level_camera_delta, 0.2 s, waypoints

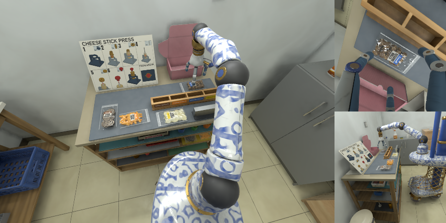R 180 528 651, 11 99 3, -97 11 -21, 120, tips 0 -52 153, 65 37 147, -67 39 146. Base. Camera 1437, 0 82 58, 100 0 0

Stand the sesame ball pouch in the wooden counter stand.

R499500501501500501460t500549486i494497500m507496501 B500500500
